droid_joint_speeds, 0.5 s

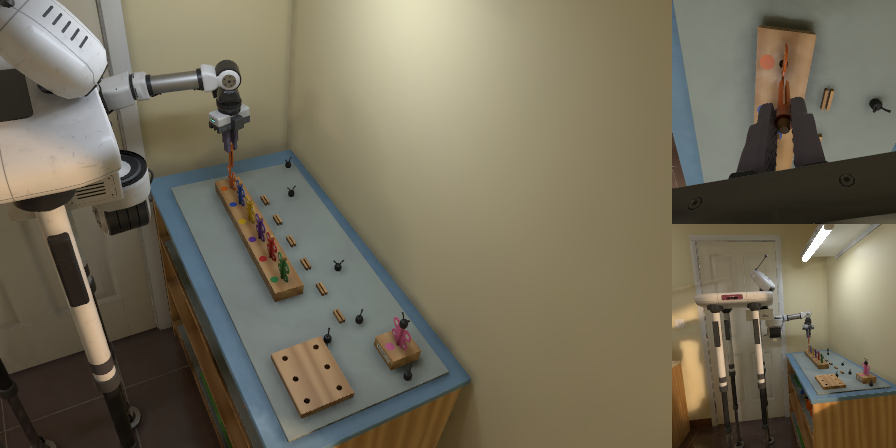R joints -96 100 80 108 77 96 57, 593 300 193, 0 -1 -100, 95 33 -1, 13. Torso joints 620. Base. Camera 155 -1020 1117, 40 64 -66, 88 -46 9

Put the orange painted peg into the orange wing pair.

[0.00, -0.05, 0.09, 0.03, 0.07, -0.05, -0.05, 1.00, 0.000, 0.000, 0.000, 0.000]
